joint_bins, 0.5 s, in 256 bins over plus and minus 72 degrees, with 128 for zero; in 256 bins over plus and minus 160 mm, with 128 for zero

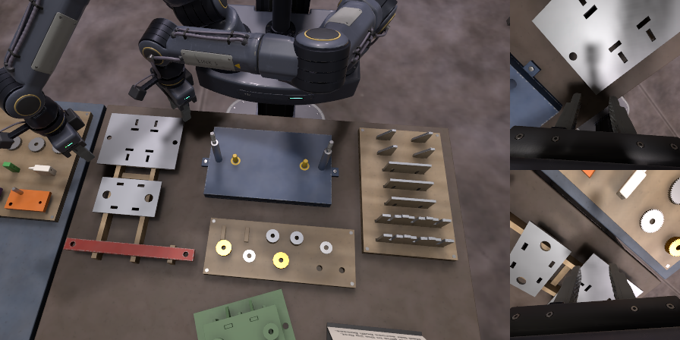R joints -7 30 -48 89 7 61 7, 435 -434 91, -4 4 -100, -70 -71 0, 40. L joints -30 76 59 82 -67 80 58, 292 -236 64, 4 -4 -100, -69 -72 0, 40. Torso joints 484. Base. Camera 765 11 801, -40 -5 -91, -10 100 -2

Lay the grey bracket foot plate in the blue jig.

130 130 129 129 129 125 127 93 128 130 126 129 127 126 127 92 128 128 128 128
